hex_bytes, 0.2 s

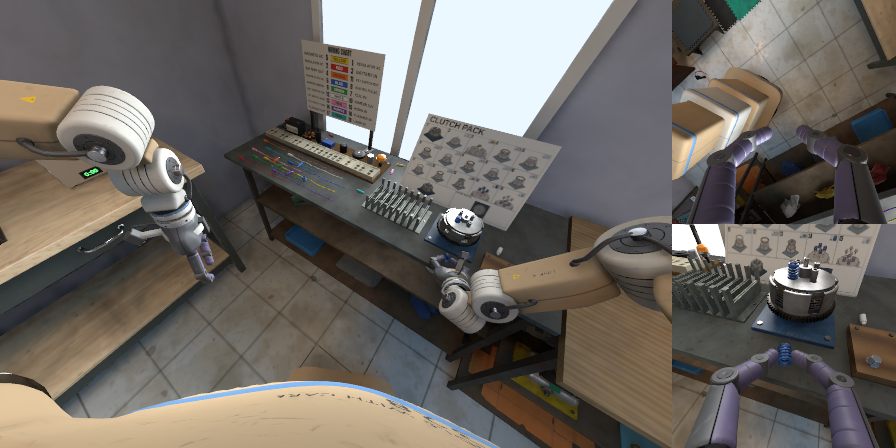R 335 585 357, 31 49 81, 93 0 -36, 12, tips 0 -14 146, 0 15 146. L -278 435 245, -2 99 -11, -38 10 92, 27, tips 0 22 146, 0 -22 147. Base. Head 8 49. Camera 1437, 0 76 65, 100 0 0

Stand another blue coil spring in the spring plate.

9177EE763802575804FFF8008008008008008008007FF7FF800800800C74800800800800800800800800800800800
